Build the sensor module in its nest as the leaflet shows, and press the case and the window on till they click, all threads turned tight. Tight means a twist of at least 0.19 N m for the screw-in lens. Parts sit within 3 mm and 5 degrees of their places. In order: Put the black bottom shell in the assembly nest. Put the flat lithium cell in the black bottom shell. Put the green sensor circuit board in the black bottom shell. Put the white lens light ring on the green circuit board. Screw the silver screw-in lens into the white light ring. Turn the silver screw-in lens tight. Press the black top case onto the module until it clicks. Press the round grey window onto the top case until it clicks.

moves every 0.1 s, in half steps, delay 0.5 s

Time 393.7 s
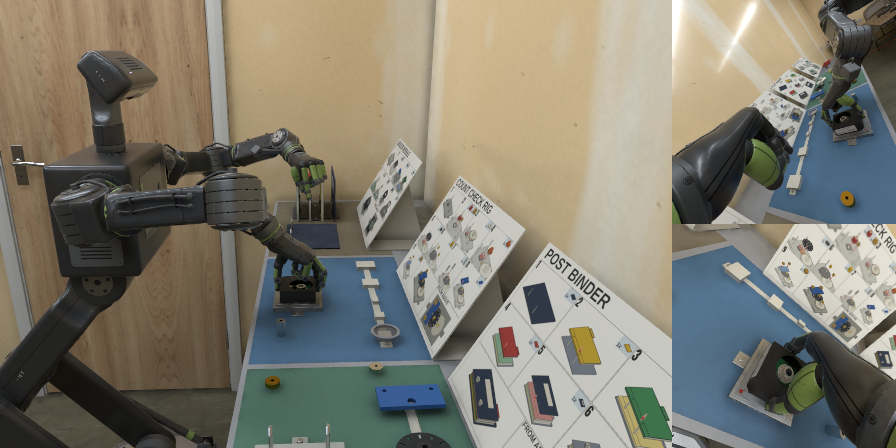C518 R481629531500600500600500506077t514501624i523594627m506592624r490543556l478542551e461558456 L484592588524587456458550576000t521456580i518455624m506457575r490460566l478461560e404585665

R499498498
R499500498t501528499i499492501m500485499
Rt500510501i500497501m500495500
Rt500499500i500501500m500501500
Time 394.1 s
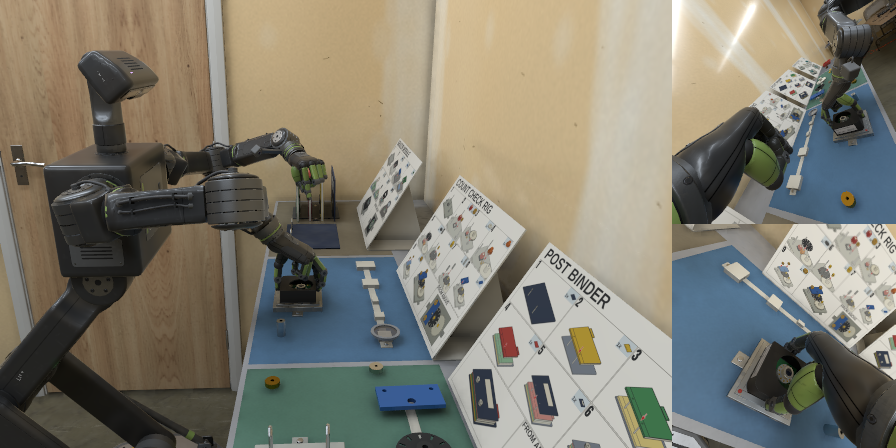C518 R481629531500600500600500506077t514501624i523594627m506592624r490543556l478542551e461558455 L484592588524587456458550576000t521456580i518455624m506457575r490460566l478461560e404585665

Rt500497500i500503500m500503500
Rt500496500i500503499m500505500
Rt501489498i500507498m500512500r500498503l500499504
Rt501491499i500507498m500509501r500499503l500499503
Rt501495499r500498507l501498506
Rr500500504l501500503
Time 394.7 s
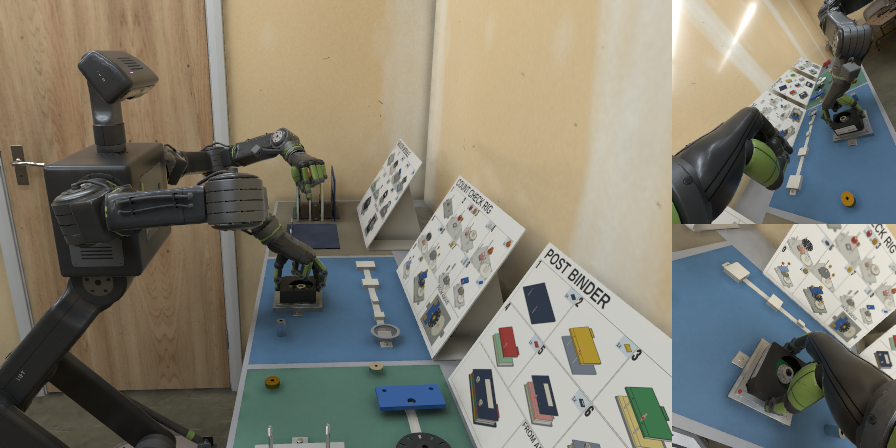C518 R481629531500600500600500506080t514499624i523595627m506593625r490543556l478542551e461558456 L484592588524587456458550576000t521456580i518455624m506457575r490460566l478461560e404585665

Rr500500504l500500503
Rr500500502l500500502
Rr500500502
hold
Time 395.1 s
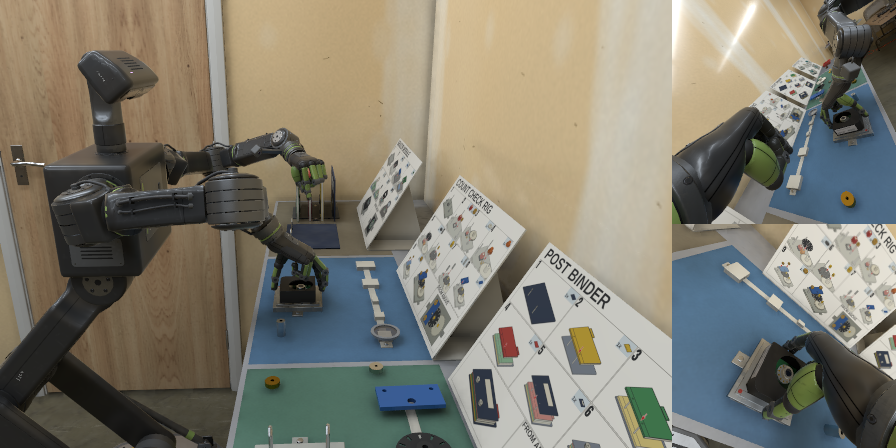C518 R481629531500600500600500506096t515489623i523602625m507604625r490542558l478541553e461558456 L484592588524587456458550576000t521456580i518455624m506457575r490460566l478461560e404585665

Rr500499501l501500501
R497496497r500499501
R497482497r500499501
R499468498
R499456498
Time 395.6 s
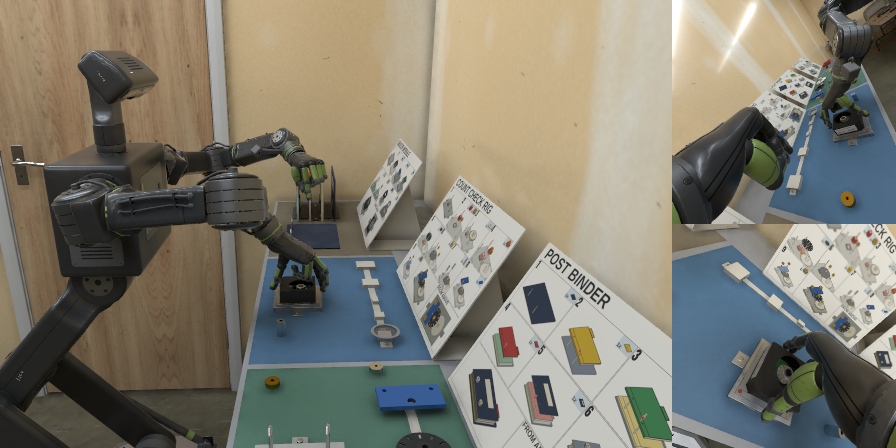C518 R481629531500600500600500506096t515489623i523604625m507605626r490541565l478540558e461558456 L484592588524587456458550576000t521456580i518455624m506457575r490460566l478461560e404585665

R499452498
R499470498
R499488498
hold
hold
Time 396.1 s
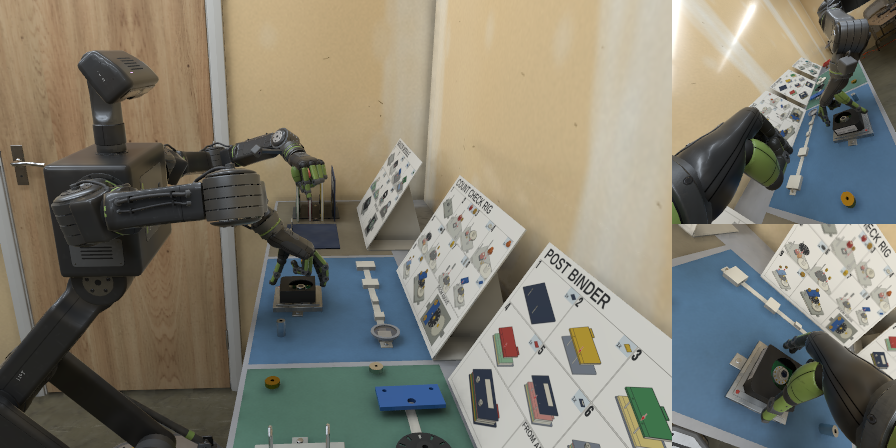C518 R481625531500600500600500506096t515489623i523604625m507605626r490540566l479540559e461556455 L484592588524587456458550576000t521456580i518455624m506457575r490460566l478461560e404585665

R514500483t500507502i500494501m500495500
R532500467i500488501m500489500
R553500448t500506501i500494500m500489500
R570498434i500497500m500496500e474506443
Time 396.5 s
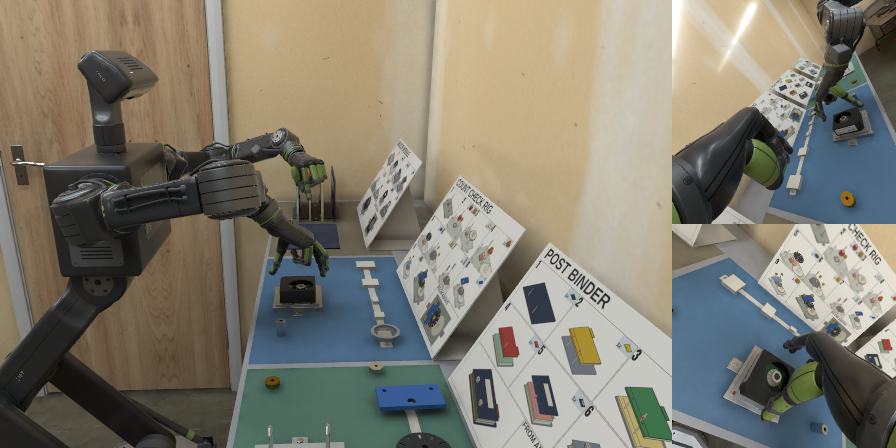C518 R481620531500600500600500506096t515489623i523604625m507605626r490540566l479540559e459552454 L484592588524587456458550576000t521456580i518455624m506457575r490460566l478461560e404585665

R576498426i500498500m500497500e473506447
R578498425e474508451
R579498426t499499500i500499500m500497500
R579500426t500513501i500493500m500492499r500500498l500500499
